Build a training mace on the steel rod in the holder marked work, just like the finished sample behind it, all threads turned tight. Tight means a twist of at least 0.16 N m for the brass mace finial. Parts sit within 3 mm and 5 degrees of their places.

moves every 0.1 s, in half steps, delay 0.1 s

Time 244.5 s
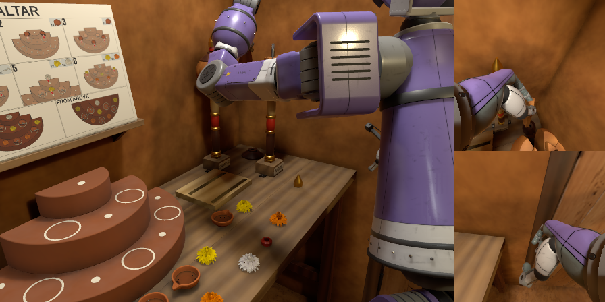C522 R629624510474591531577500564030t516516607i516578608m506543574r490540566e693568459 L521526555548572551580489441002t515466624i516442626m507455563r489457556e496541464

hold
hold
hold
L507502490498494496500
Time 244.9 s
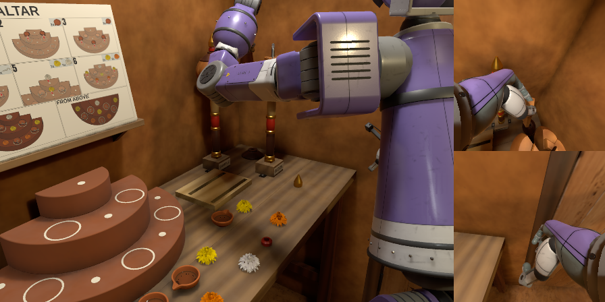C522 R629624510474591531577500563030t516516607i516578608m506543574r490540566e693568459 L521527555548572550580488441002t515466624i516442626m507455563r489457556e496541465

L516504480496486493500
L526504475496488496500
L533502476496492499500
L533502479
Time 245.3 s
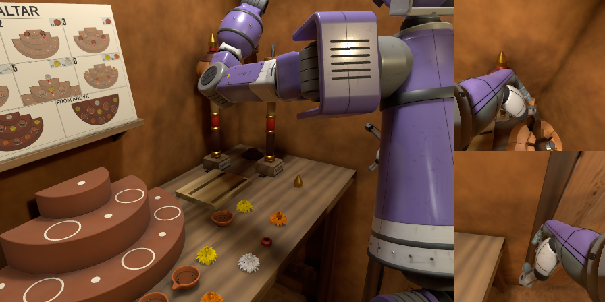C522 R629624510474591531577500563030t516516607i516578608m506543574r490540566e693568459 L525527551546572552583485447002t515466624i516442626m507455563r489457556e497541465

L531502482
L525502485
L518502492
L510504495
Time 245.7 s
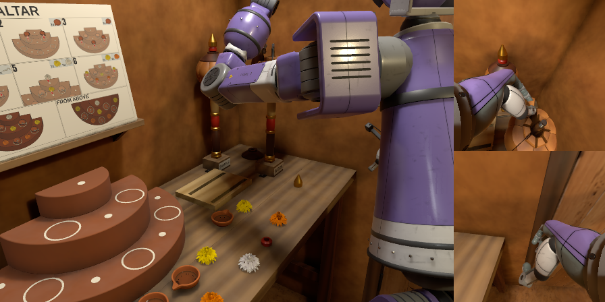C522 R629624510474591531577500564030t516516607i516578608m506543574r490540566e693568459 L531528548546572552584484448002t515466624i516442626m507455563r489457556e498542466

L501506499
L496506499
L494506497
L494504497
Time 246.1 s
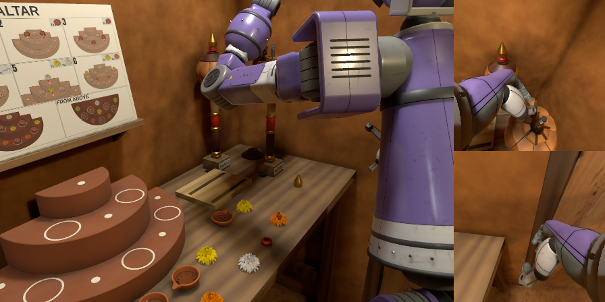C522 R629624510474591531577500564030t516516607i516578608m506543574r490540566e693568459 L531529547546572552584484448002t515466624i516442626m507455563r489457556e498544465

L494504497
L497506500
L500506500
L500504500
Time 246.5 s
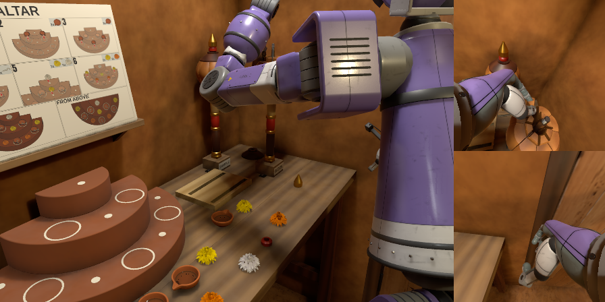C522 R629624510474591531577500564030t516516607i516578608m506543574r490540566e693568459 L530530547546572552584484448002t515466624i516442626m507455563r489457556e498544465

hold
hold
L507500501500500506500
L514500502500502511500
L517500505502510510500
